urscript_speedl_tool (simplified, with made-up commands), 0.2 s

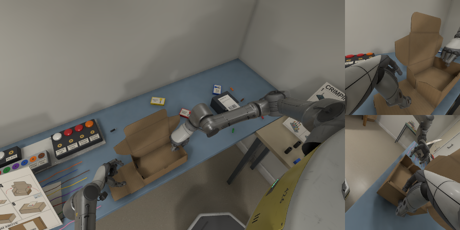R 47 867 468, -3 100 7, -87 1 -49, 4, tips 17 33 122, 21 58 122, 7 49 68, -11 47 60. L -208 852 332, 60 75 30, 25 17 -95, 45, tips 12 -8 133, 16 -89 131, 6 -47 80, -11 -44 71. Base. Camera 927, 1 79 61, 100 -2 0

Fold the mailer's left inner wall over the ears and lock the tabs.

right: speedl(in_tool([-0.002, 0.050, -0.104, 0.01, 0.05, 0.26]), a=5)
right: rq_move(221)
right: set_thumb([-0.006, -0.040, 0.002])
right: set_index([-0.005, 0.071, 0.007])
right: set_middle([0.000, -0.005, 0.025])
right: set_ring([0.000, -0.010, 0.025])
left: speedl(in_tool([-0.028, 0.007, -0.056, -0.20, -0.45, 0.61]), a=5)
left: rq_move(174)
left: set_thumb([0.010, -0.034, -0.034])
left: set_index([0.000, 0.006, -0.006])
left: set_middle([0.000, 0.000, 0.000])
left: set_ring([0.000, 0.000, 0.000])
set_base([0.000, 0.000, 0.00])
